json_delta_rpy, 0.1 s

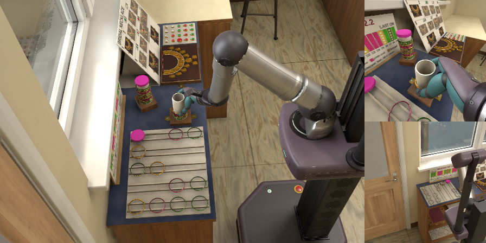R 511 -254 71, 57 7 -82, 21 -97 7, 55, tips 16 10 125, 23 78 125, 6 82 125, -10 41 62, -21 40 56. Base. Camera 451 798 1297, 3 -62 -78, -100 3 -6

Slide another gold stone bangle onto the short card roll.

{"arm": {"grip": 0.59, "thumb": {"thumb_x": -1.0, "thumb_y": -2.0, "thumb_z": 0.0}, "index": {"index_x": 0.0, "index_y": 2.2, "index_z": 0.0}, "middle": {"middle_x": 0.0, "middle_y": 3.0, "middle_z": 0.0}}}
